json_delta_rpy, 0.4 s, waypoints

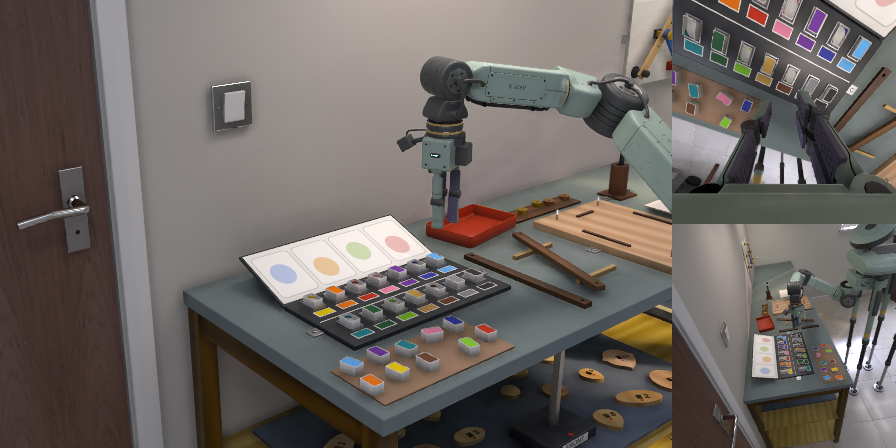R 618 277 165, 0 -1 -100, 49 -87 0, 30. Base. Camera -503 1251 685, 78 -52 -34, -56 -83 -1

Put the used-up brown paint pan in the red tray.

{"arm": {"position": {"x": 34.0, "y": -2.3, "z": -23.8}, "rotation": {"roll": 0.2, "pitch": -0.4, "yaw": -24.8}}, "base": {"forward": -0.1, "left": 0.1, "turn_left": 0.0}}
